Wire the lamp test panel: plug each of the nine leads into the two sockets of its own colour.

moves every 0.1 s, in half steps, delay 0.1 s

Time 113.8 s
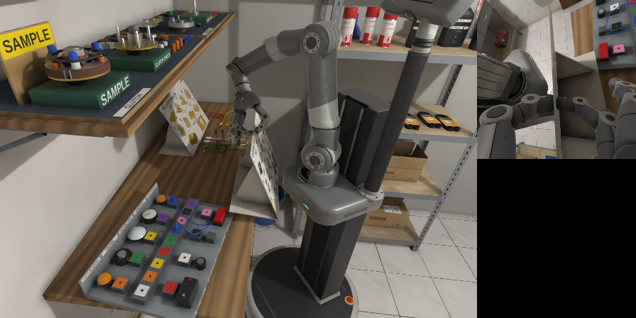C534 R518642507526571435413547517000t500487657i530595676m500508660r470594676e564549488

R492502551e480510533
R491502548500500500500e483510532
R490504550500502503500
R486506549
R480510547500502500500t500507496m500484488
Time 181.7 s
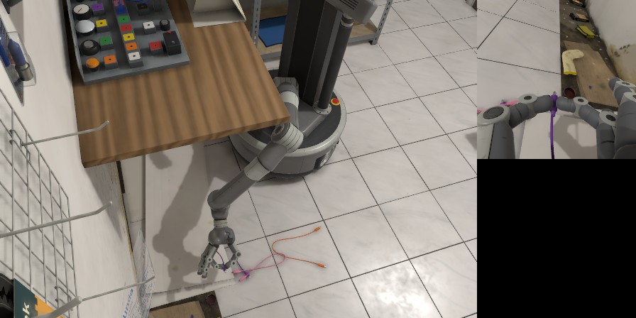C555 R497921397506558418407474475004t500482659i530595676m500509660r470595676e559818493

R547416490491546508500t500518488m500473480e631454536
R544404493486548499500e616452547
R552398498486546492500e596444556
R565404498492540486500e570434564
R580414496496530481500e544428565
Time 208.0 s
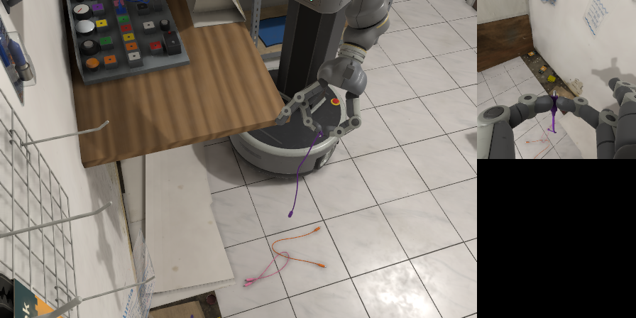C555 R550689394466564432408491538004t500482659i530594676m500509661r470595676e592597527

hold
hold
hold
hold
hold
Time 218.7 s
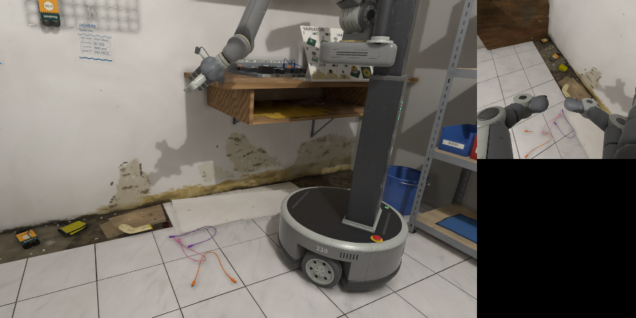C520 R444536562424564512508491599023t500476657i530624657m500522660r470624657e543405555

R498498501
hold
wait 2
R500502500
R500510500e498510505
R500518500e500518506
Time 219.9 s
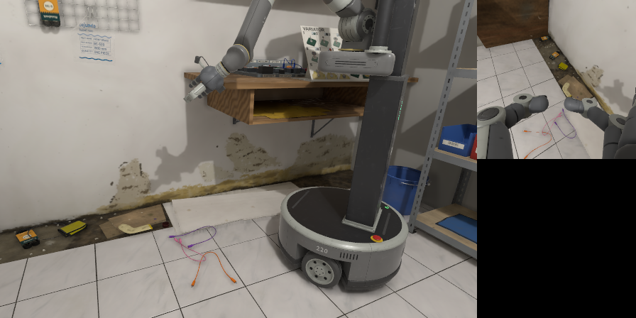C520 R444548562424564512508491599023t500476657i530624657m500522660r470624657e542416555

R500538500e500538500
R500538500e500540500
R502540499e500540500
R500538500e501538502
R500538500e501538502
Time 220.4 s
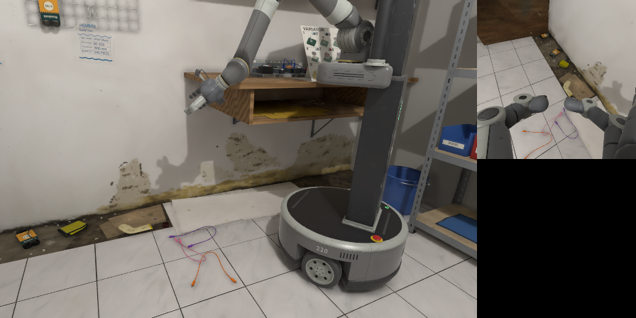C520 R444559562424564512508491599023t500476657i530624657m500522660r470624657e542427555

R500540500e500540500
R500540500e500540500
R500536500e502538499
R500540500e500540500
R500540500e500540500
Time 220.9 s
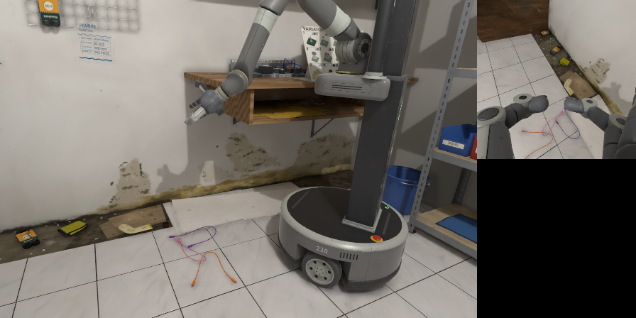C520 R444570562424564512508491599023t500476657i530624657m500522660r470624657e542438555

R500540500e500540500
R502538499e500538500
R503538501e500538500
R501536502e502538499
R500538500e502540499
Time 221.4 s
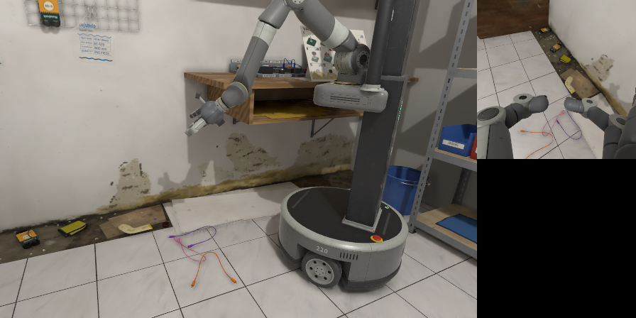C520 R444581562424564512508491599023t500476657i530624657m500522660r470624657e542447555

R500542500e498542501
R500540500e498540501
R500536500e500538500
R500536500e502538499
R500540500e500540500
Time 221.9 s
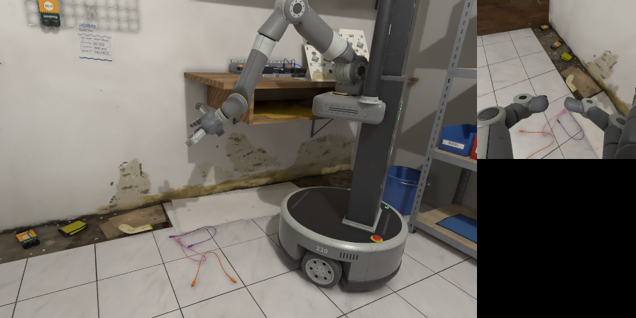C520 R444593562424564512508491599023t500476657i530624657m500522660r470624657e542460555

R500538500e500540500
R500538500e500540500
R500540500e500540500
R500538500e503538501
R500528500e507532502
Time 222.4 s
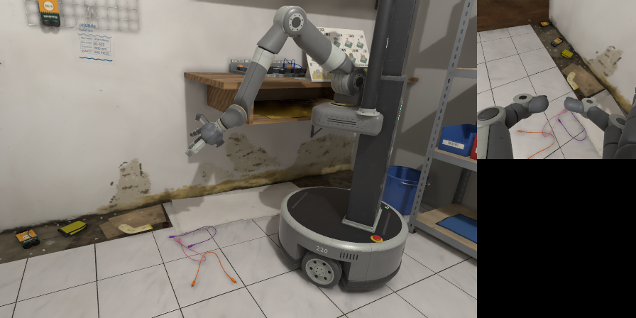C520 R444603562424564512508491599023t500476657i530624657m500522660r470624657e542469555

R501518502e506522500
R500510500
hold
hold
R501502502
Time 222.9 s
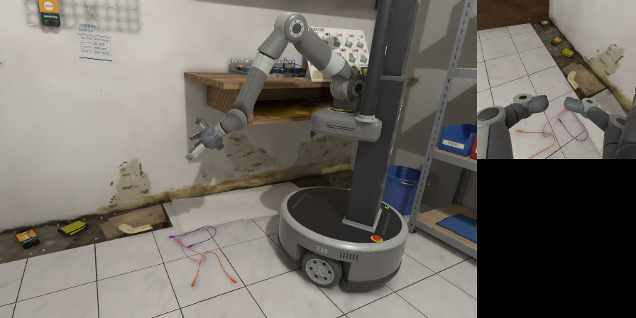C520 R444606562424564512508491599023t500476657i530624657m500522660r470624657e543475555

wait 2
R500502500
R500508500e501508502
R500516500e501516502
R500522500e502522499
R500530500e500530500
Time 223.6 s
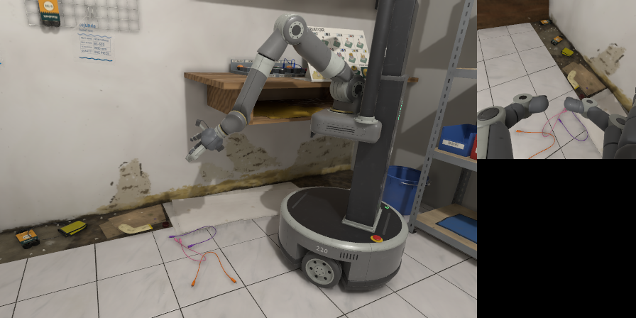C520 R444609562424564512508491599023t500476657i530624657m500522660r470624657e543478555

R500538500e500538500
R500546500e498544501
R500552500e496550500
R500550500e496548500
R500540500e500540500
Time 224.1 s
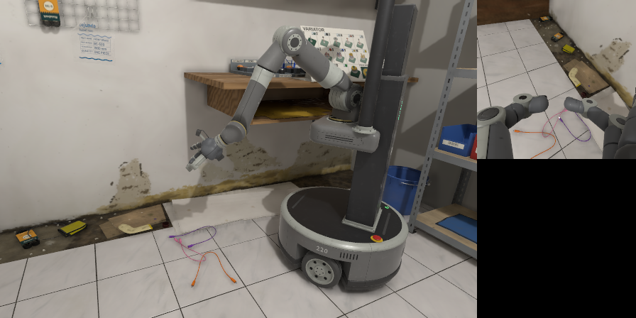C520 R444620562424564512508491599023t500476657i530624657m500522660r470624657e542488555

R500538500e500538500
R502540499e500540500
R500542500e500540500
R500538500e500540500
R500536500e503536501
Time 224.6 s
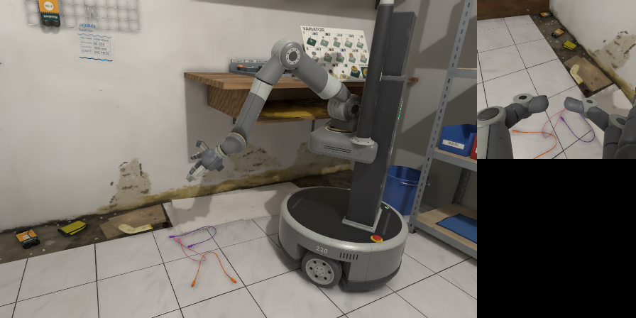C520 R444633562424564512508491599023t500476657i530624657m500522660r470624657e542502555

R500538500e500540500
R500540500e500540500
R500542500e500542500
R500544500e500544500
R500544500e500544500
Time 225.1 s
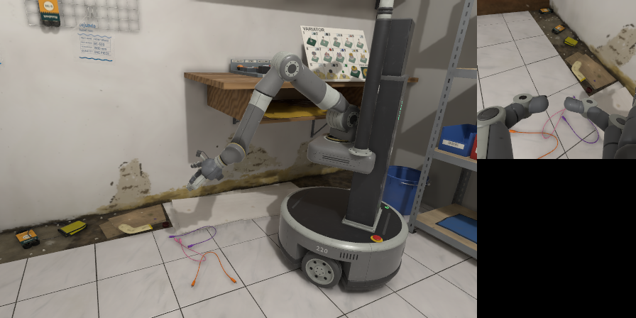C520 R444644562424564512508491599023t500476657i530624657m500522660r470624657e542513555

R500542500e500542500
R500538500e500540500
R500538500e500538500
R501538502e500538500
R500538500e500538500
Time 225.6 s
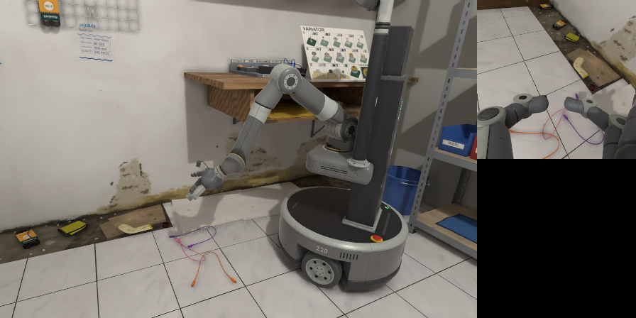C520 R444654562424564512508491599023t500476657i530624657m500522660r470624657e542522555

R502536499e500538500
R500536500e502536499
R500540500e500540500
R500542500e498542501
R500538500e500540500
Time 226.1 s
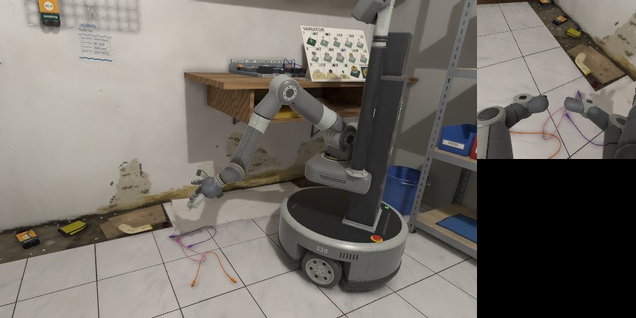C520 R444665562424564512508491599023t500476657i530624657m500522660r470624657e542533555

R500536500e500538500
R500534500e503536501
R500528500e507532502
R500520500e506522500
R500510500e502512499
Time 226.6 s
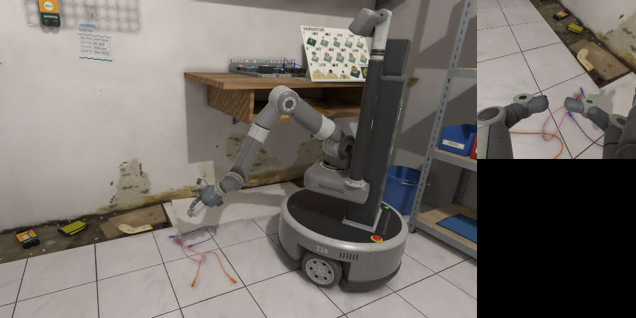C520 R444675562424564512508491599023t500476657i530624657m500522660r470624657e543543556

Re498504501
hold
hold
hold
hold
R502514510504498509500
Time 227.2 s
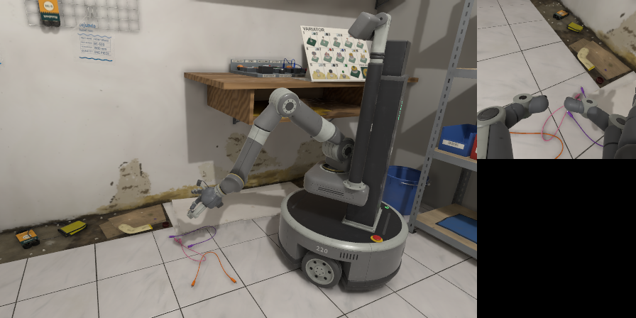C520 R444676562424564512508491599023t500476657i530624657m500522660r470624657e543545556

R503526518509498518500
R500520517514504525500
R497504514518510531500
R497514520523510536500
R499534530524504536500e477606440
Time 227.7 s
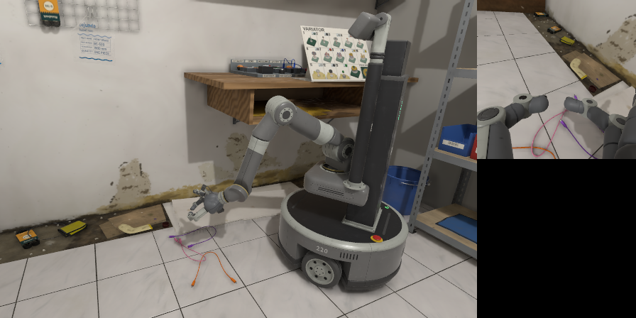C520 R444679566415548519512484598023t500476657i530624657m500522660r470624657e540554550

R500564539522490528500
R501582542515474522500
R507590540505462513500
R510592532497454503500
R511592530493452498500e464602567
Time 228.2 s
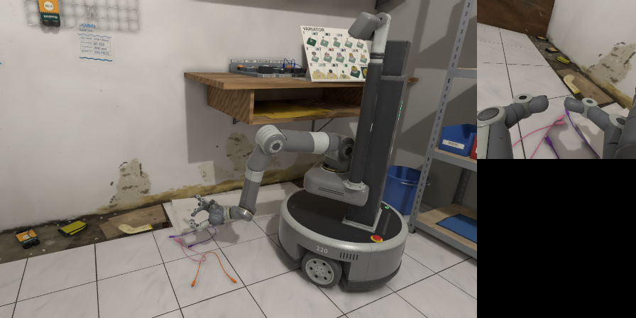C520 R444698576403524506499472596023t500476657i530624657m500522660r470624657e527590550

R514594531493454494500
R515596535499454487500e482592569
R516594543506456483500e491586559
R512570549510460475500e496556540
R507542553510466470500e497528531
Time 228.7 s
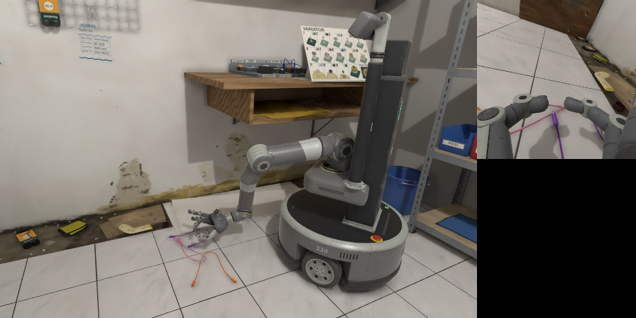C520 R447722583410532469461475589023t500476657i530624657m500522660r470624657e523610564

R503534546505476474500e499524526
R502542533502486482500
R500528517501494491500
hold
hold
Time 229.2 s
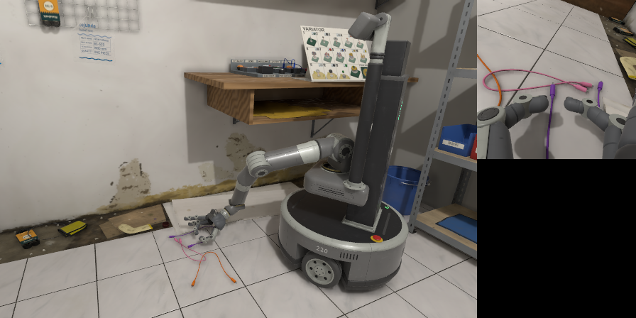C520 R448733593426549454439481577023t500476657i530624657m500522660r470624657e523619572

hold
R488512490
R473524480
R469530475499500498500
R470526477
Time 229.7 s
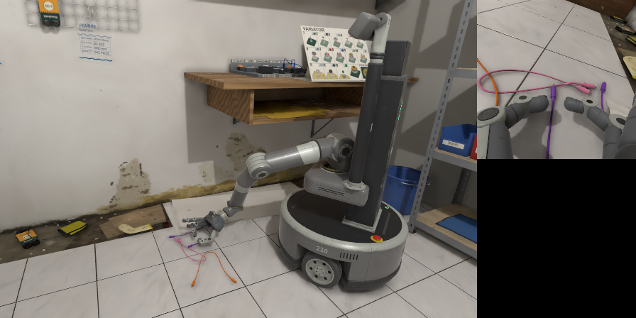C520 R445736591426549454439481577023t500476657i530624657m500522660r470624657e523621572

R479520484500500500500
R488510492e505516496
Re503508492
R497500499
hold
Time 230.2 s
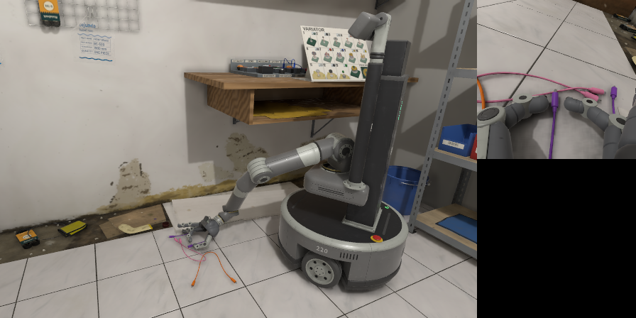C520 R440740587426549453439482577023t500476657i530624657m500522660r470624657e525626571

hold
R500500500
R497502499
R497504499500498500500
hold
hold
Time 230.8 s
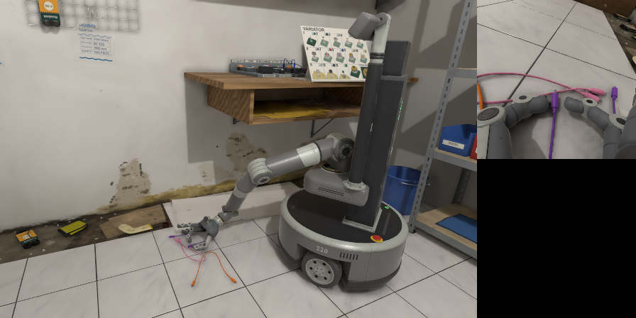C520 R440741587427549453439482577023t500476657i530624657m500522660r470624657e525627571

hold
R497502499498500501500
R495504498
R497506497r500500501
R499506498
R499506498t500501501r500498503
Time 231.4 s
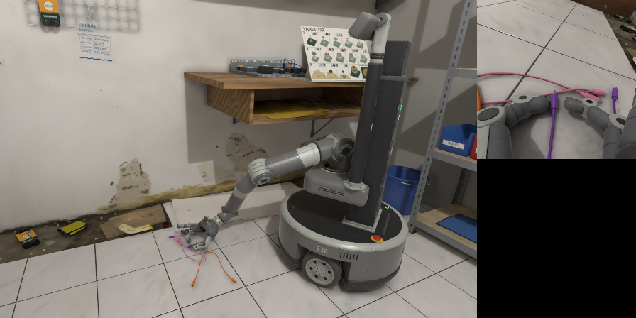C520 R439741587426549453439482577023t500476657i530624657m500522660r470626656e525628572

hold
Rr500499501
Rr500500499
Rt500505500m500496500r500499501
Rm500495500
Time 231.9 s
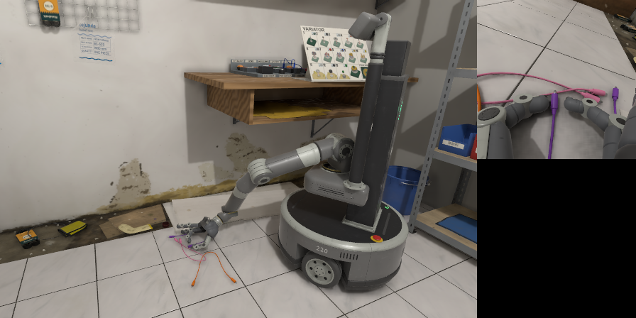C520 R439741587427549453439482577022t500476658i530624657m500522660r470625656e525628572

Rt500505500m500495500
Rt500504500m500495500r500499501
Rt500504500m500495500
Rm500495500
Rt500505499m500495500
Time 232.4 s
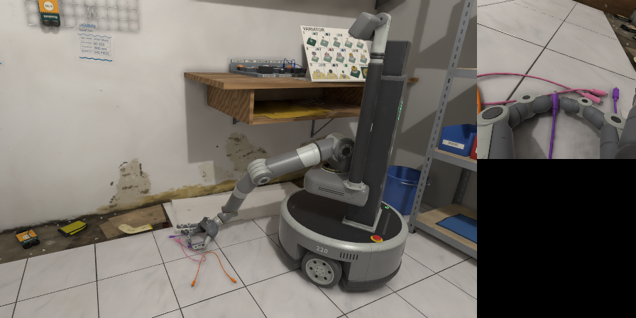C520 R439741586427549453439482577009t500481659i530624657m500514660r470626655e525628572

Rt500505499m500495500
Rt500505499m500495500
Rt500501500m500499500
Rt500505497i500497502m500492495r500497503
Rt500510493i500494505m500484489r500493506
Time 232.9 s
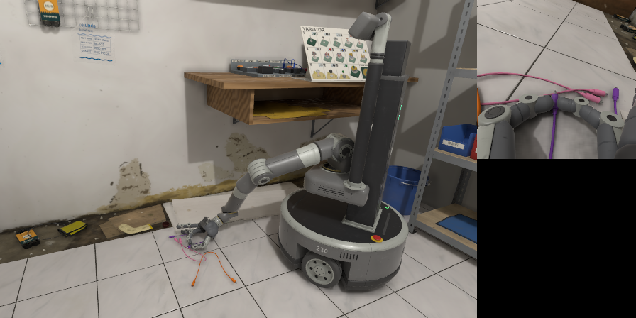C520 R439741586426549453439481577004t500483659i530624657m500511661r470626656e525628572

Rt500514490i500493506m500477484r500490508
R500498500i500492506m500478484r500491508
R502492499t500516490i500492506m500476484r500493506
R501486497i500492506r500492506
R499480498i500492505r500491507
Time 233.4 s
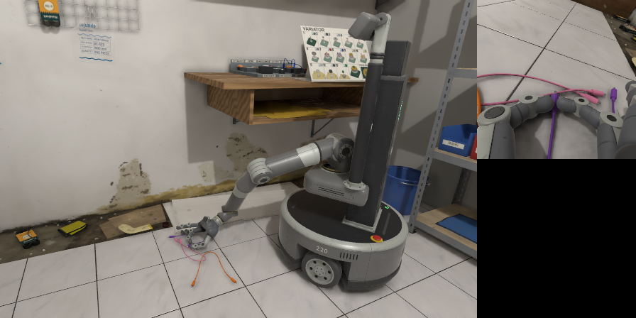C520 R439740587426549453439481577004t500483659i530614666m500510660r470619662e525627571

R498474501t500514491i500492505m500478486r500491506
R501472502t500511493i500492505m500483490r500495504
R500482500t500508495i500492505m500488493r500497502
Ri500492505r500501499e502500493
hold
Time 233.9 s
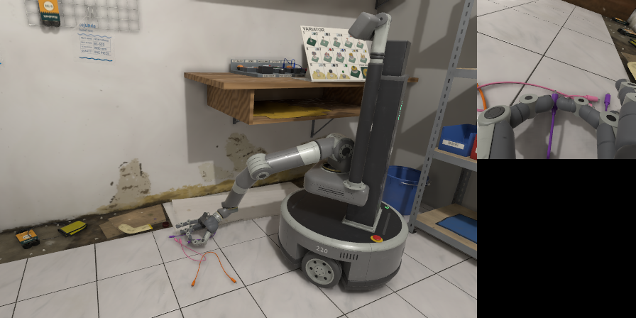C520 R439734587427549453439482577003t500483659i530602673m500510661r470606672e523621571

hold
R500476500t500509494i500499500m500487492r500497501
R500448500m500486492r500496502
R497418497501504502500t500510494m500485491r500496502e495428465
R497400493504510500500i500498500r500495503e500410449
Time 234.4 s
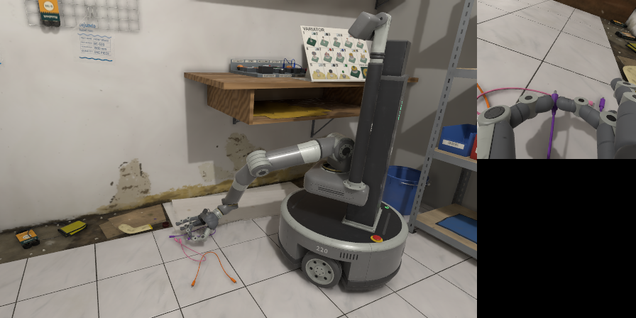C520 R439727587426549453439482577003t500483659i530598675m500510661r470603673e523617569

R491390486509524496500
R487388483512536491500t500512492i500497501m500482488e535386390
R488386479511544496500t500514491m500480486e555394376
R487388477509548501500t500515490m500477484e567406384
R487392477505548502500t500517489m500475482e573418399
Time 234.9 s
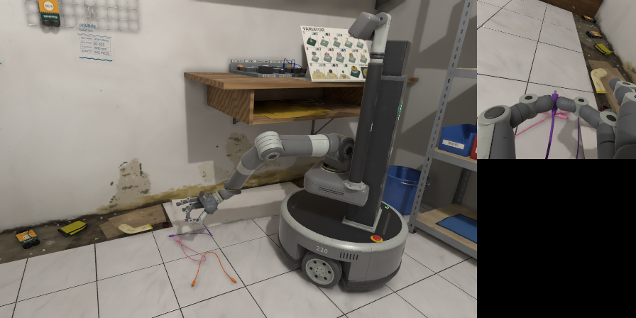C520 R436697583418554481464476590003t500483659i530595676m500510661r470599675e530588545

R487394477503544501500t500519488m500473480e574424418
R487394477500540500500t500519487e570422441
R488394479499534498500e563420463
R486394480495530493500e552410491
R487396482492526490500e542402520
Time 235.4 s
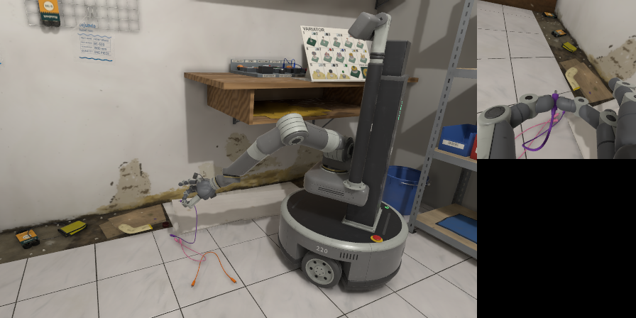C520 R433668578417554512498476597003t500483659i530594676m500510661r470599675e548566527

R487398482491520486500e533396547
R487402483490516485500e525396572
R484402487490512485500
R486408486489510483500
R486406486489508483500
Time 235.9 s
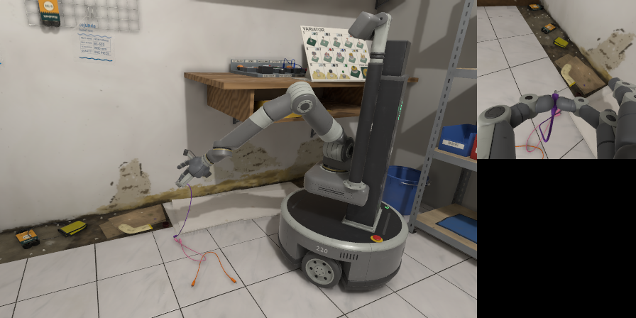C520 R429638573429568520513485598003t500483659i530594676m500510661r470599675e558534547

R486406486487506483500
R489416487489506487500
R490432491492504490500
R495464493t500517488m500475482
R498490501t500515490i500499501m500479486
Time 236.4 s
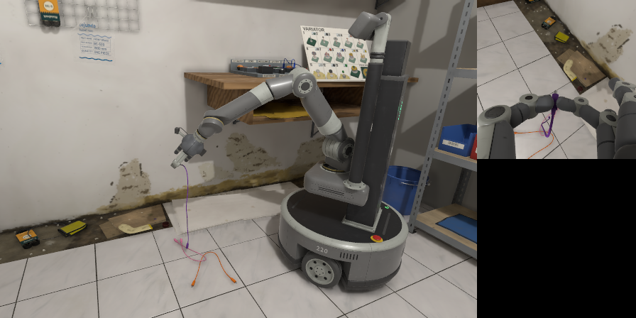C520 R427618570437576517516491598003t500483659i530594676m500510661r470599675e560524563

R499500498t500512492i500497501m500483490r500498500
Rt500510493m500486492r500499500
Ri500499500r500499500
Ri500502499r500497501
hold
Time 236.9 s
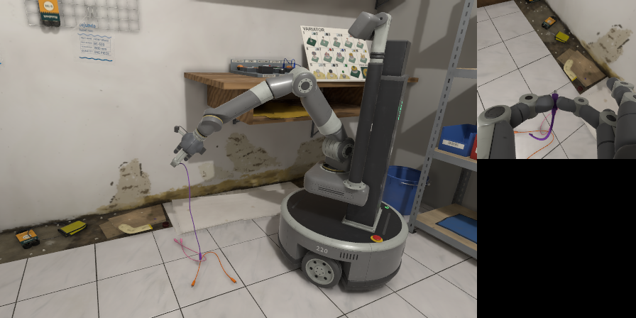C520 R427618570437576517516491598003t500483659i530592677m500510661r470597676e560524563

hold
hold
R500494500t500507496i500501500m500490494
R500486500t500509496m500487493r500501500e499486503
R500476500t500510495m500485491e499476503
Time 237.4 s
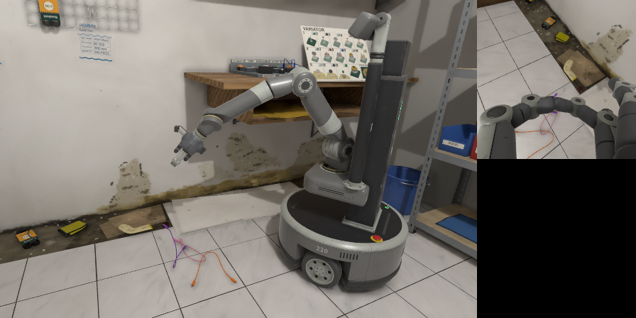C520 R427618570437576517516491598000t500487656i530594676m500505658r470594677e560524563

R500470500t500512493m500482488e498468501
R500464500t500514492m500479486e500462500
R500506500t500515491m500478484r500499500e497498497
R500526500t500514491e500526500
Rt500513491m500479484
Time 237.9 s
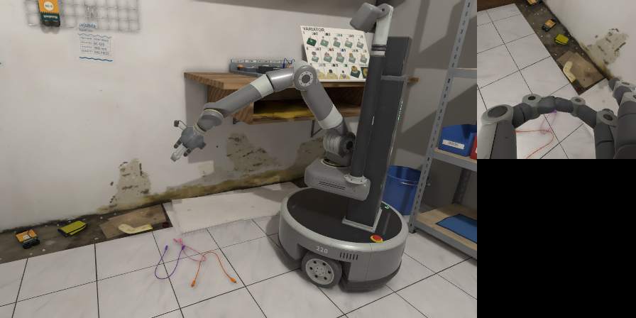C520 R427616570438576517516491598000t500488656i530594676m500505658r470594677e560521563

Rt500512491m500480485
hold
R500508500t500510492i500501500m500482486r500501499
R499526496501504497500t500502495i500509495m500493492r500510495
R495552493500510494500t500488501i500517491m500513500r500517491
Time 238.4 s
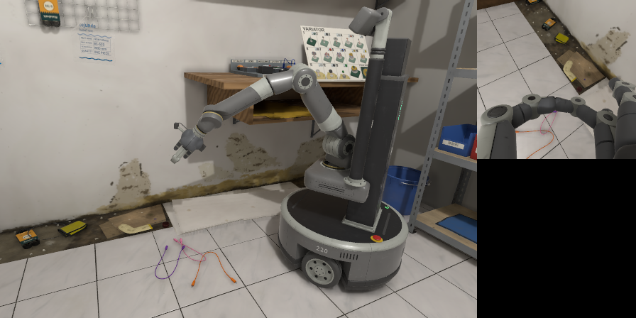C520 R427615570437576517516491598000t500488656i530595676m500505657r470594676e560521563

R491580488500518489500t500480502i500528482m500525503r500526484
R489598487499528487500t500481503m500525505r500517489
R489612483502534489500t500487502i500513490m500516503r500515489
R490616485501538491500t500495501i500505495m500506501
R489618483500538496500t500499500m500501500
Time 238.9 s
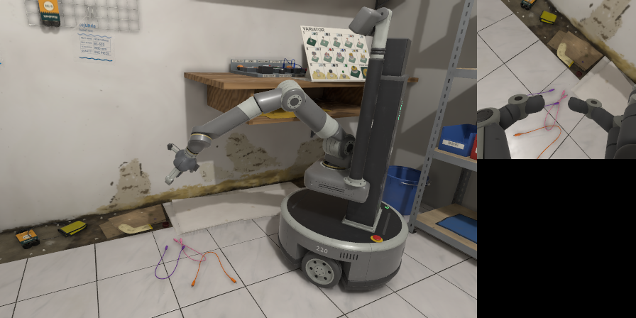C520 R424645566454582533542488590037t500469657i530623659m500529660r470623659e545543548

R490616485500538500500t500501500m500499500
R489616483498536505500t500502501i500503497m500498500
R490608485497530508500t500502501i500503497
R494588490498520507500i500503497m500498500
R495564493501512502500
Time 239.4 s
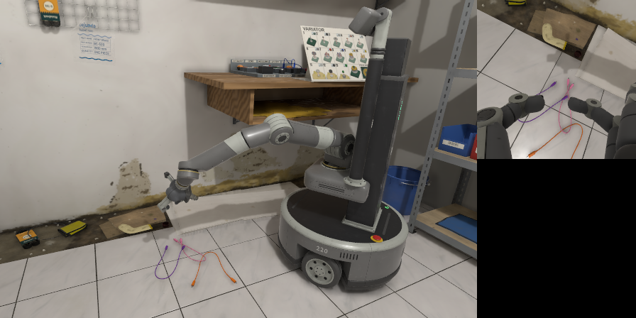C520 R422675562463582544568491573034t500470658i530620661m500527660r470624657e535573539

R496534495500504500500t500501500i500503497
Rt500501500i500503497
Rt500502500i500503497m500499500
Ri500507494
R501498502
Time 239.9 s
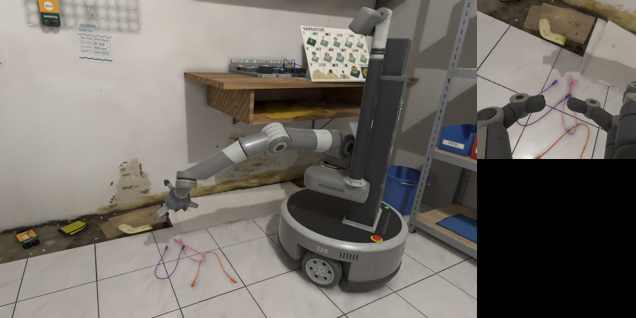C520 R422679562464582545570491571031t500472658i530618663m500526660r470624657e534578539

R500498504i500507494
B500500501
R499500503 B500500503
R501500502 B500500504
R500500506500502500500e497498508 B500500505
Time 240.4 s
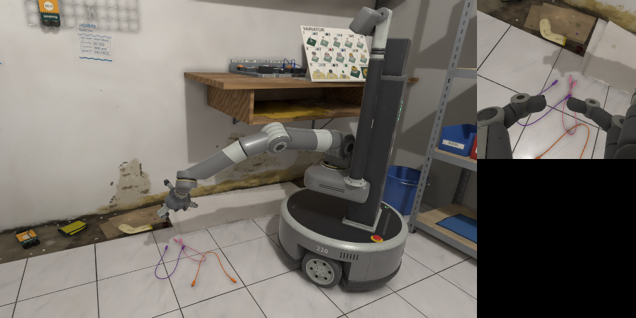C520 R422679561464582545569491572030t500472658i530625657m500526660r470624657e534578539

R500498511 B500500505
R498498511500502500500 B500500506
R499500513500502500500 B500500507
R500500517500502500500 B500500509
R499498520500502500500 B500500509
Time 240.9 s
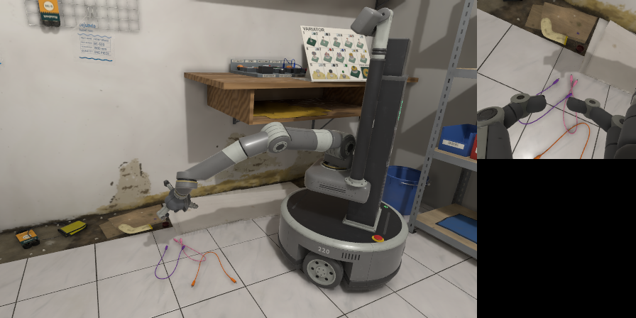C520 R422679560464582545569491572030t500472658i530625657m500526660r470624657e534577538

R498498522500504500500 B500500510
R497500527500504500500 B500500511
R497500527500504500500 B500500512
R499500530500504500500 B500500512
R498500535500504500500 B500500513
